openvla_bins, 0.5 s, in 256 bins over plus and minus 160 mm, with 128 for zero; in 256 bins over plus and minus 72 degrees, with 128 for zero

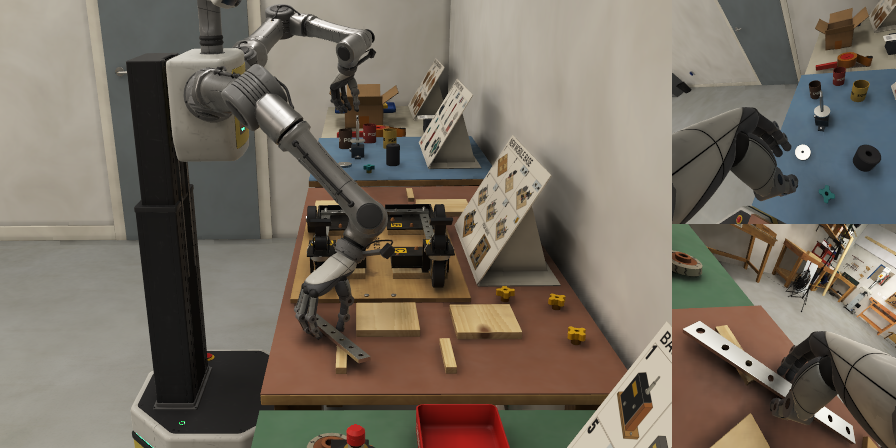R -15 208 1445, 5 96 26, -90 16 -41, 36, tips 14 25 134, 24 77 135, 6 78 135, -11 78 131. L 55 -405 2503, 30 89 35, 60 11 -80, 36, tips 14 -24 134, 25 -77 135, 6 -77 135, -11 -77 131. Base. Camera 1508, -2 -95 -33

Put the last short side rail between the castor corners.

128 128 128 128 128 128 63 129 131 128 128 124 128 128 122 128 128 122 128 128 128 128 128 128 128 89 128 128 128 128 128 128 128 128 128 128 128 128 128 128 128
